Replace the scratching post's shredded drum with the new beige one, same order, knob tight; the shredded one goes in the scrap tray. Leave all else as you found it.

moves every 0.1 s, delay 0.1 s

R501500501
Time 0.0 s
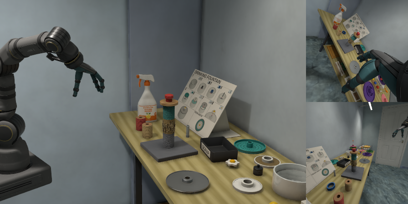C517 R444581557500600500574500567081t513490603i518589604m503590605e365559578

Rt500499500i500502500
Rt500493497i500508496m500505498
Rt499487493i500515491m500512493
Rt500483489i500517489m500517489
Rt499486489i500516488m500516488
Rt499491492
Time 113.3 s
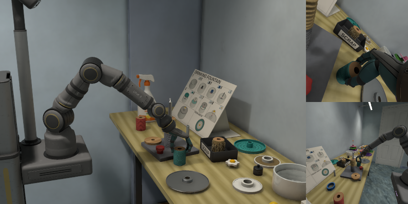C517 R530664621500600500600500504048t513506605i518566605m503566605e440573609

hold
R500498500
R500490500
R500479500
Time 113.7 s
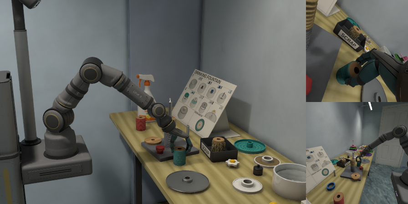C517 R530664621500600500600500504047t513506605i518565605m503565605e440573609

R500463501500498500500
R499448504500496500500e479489489
R499436508500495500500e476487491
R497430514500494500500
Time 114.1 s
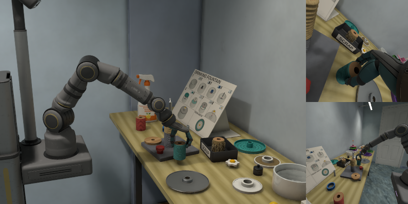C517 R530656621500600500600500505047t513506605i518565605m503565605e436570607

R496428519500494500500
R495428524500494500500
R495429527500495500500
R494430529500495501500
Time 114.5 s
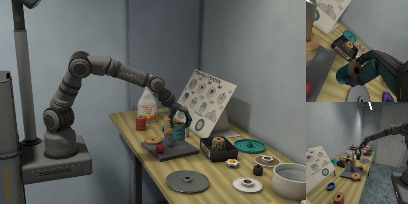C517 R529637625500600500599500510047t513506605i518565605m503565605e429566607

R493431531500494501500
R492432534500493500500
R490435538501492500500
R489440542501492500500
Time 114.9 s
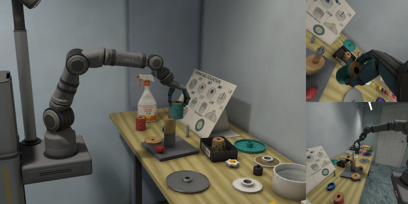C517 R527613635500600500599500517047t513506605i518565605m503565605e425564610

R487453548500491500500
R485468550500490500500t500521497m501492498
R486486545500491500500
R489499534500492500500
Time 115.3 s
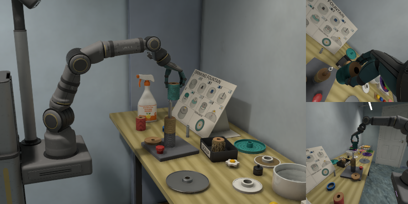C517 R524598647500600500597500525047t513506605i518565605m503565605e426564613

R494505520
R497505510
hold
hold
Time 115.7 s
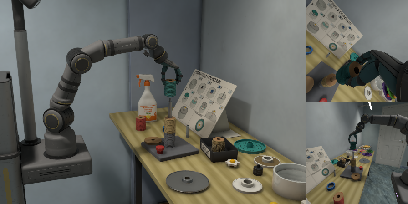C517 R520596658500600500595500532047t512506604i518565605m504565605e426564615

hold
hold
R501506499
R502513499
R502519499
